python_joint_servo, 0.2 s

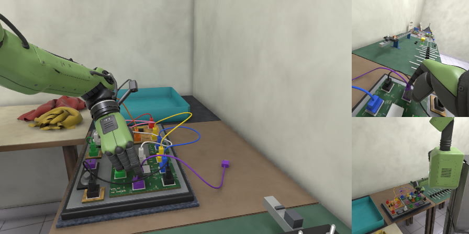R joints -31 37 105 -98 161, 179 -478 79, 20 -29 -94, -79 -61 2, 7, tips 14 30 124, 16 60 125, 7 45 63, -10 43 56. Torso joints 856. Base. Camera -200 -754 359, 85 41 -32, 43 -90 -1
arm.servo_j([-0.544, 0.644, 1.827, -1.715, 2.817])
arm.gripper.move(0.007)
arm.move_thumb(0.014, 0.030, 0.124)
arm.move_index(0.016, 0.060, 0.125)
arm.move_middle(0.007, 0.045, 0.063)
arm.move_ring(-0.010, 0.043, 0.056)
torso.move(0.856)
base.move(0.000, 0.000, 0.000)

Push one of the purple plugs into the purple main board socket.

arm.servo_j([-0.548, 0.642, 1.828, -1.715, 2.814])
arm.gripper.move(0.000)
arm.move_thumb(0.016, 0.049, 0.118)
arm.move_index(0.019, 0.044, 0.119)
